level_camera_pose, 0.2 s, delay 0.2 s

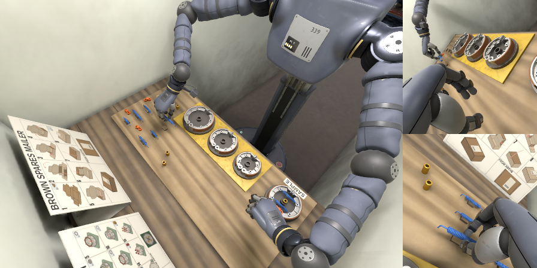R -131 707 552, -1 100 0, -75 0 -66, 0, tips 15 37 124, 16 57 125, 6 44 68, -10 40 60, -21 39 54. L 203 656 134, -17 97 17, 24 21 -95, 31, tips 15 -24 124, 24 -70 125, 7 -70 126, -10 -40 66, -22 -39 60. Base. Camera 800, 3 83 55, 100 -3 0
R467677388499600500425500434000t500500500i500500500m500500500r500500500l500500500 L551664284483597517524521405031t500500500i500500500m500500500r500500500l500500500 B500500500

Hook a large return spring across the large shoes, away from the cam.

R490674392500600501426500433000t502512496i501490496m500500496r500501497l500501498 Li500501500r500500499
